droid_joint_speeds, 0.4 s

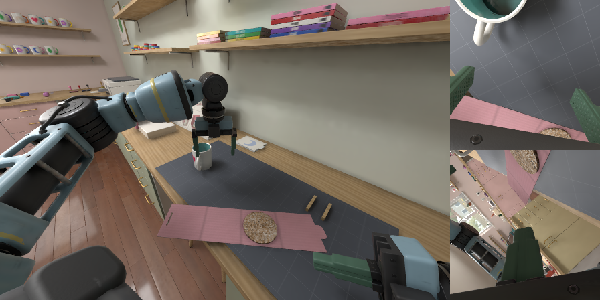R joints -40 127 62 126 -12 23 -154, 402 -41 962, -8 93 -36, -33 -37 -87, 0. L joints 136 45 -91 85 99 -100 74, 574 291 989, 1 0 -100, 55 -83 0, 110. Torso joints 341. Base. Camera 213 45 1264, 74 43 -52, 50 -87 0

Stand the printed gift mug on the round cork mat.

[0.02, 0.00, 0.00, 0.01, 0.00, 0.00, 0.01, 1.00, -0.03, 0.01, -0.03, -0.60, -0.13, -0.02, -0.41, 0.00, -0.004, 0.000, 0.000, 0.000]
